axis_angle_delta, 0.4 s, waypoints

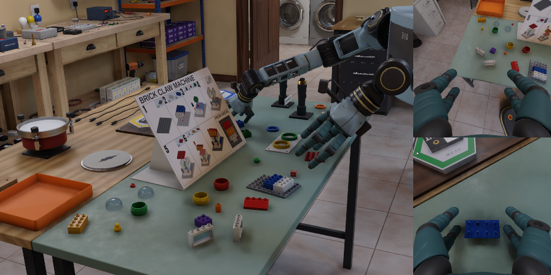R 528 -537 31, 27 -53 -80, -89 -46 0, 78, tips 19 -47 131, 19 47 131, -19 47 131, -19 -47 131. L 441 358 258, 66 -21 -72, -30 -95 0, 85, tips 19 50 131, 19 -51 131, -19 -50 131, -19 50 131. Base. Camera 685 1376 669, -2 -94 -35, -100 4 -4

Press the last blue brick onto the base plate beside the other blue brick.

right position: 0.0 0.0 0.0; rotation: 0.71 -0.25 0.66 0.1; gripper: 5.8; thumb: 0.0 1.1 0.0; index: 0.0 -1.4 0.0; middle: 0.0 -1.4 0.0; ring: 0.0 1.4 0.0
left position: 0.0 0.0 0.0; gripper: 8.5; thumb: 0.0 0.0 0.0; index: 0.0 0.0 0.0; middle: 0.0 0.0 0.0; ring: 0.0 0.0 0.0
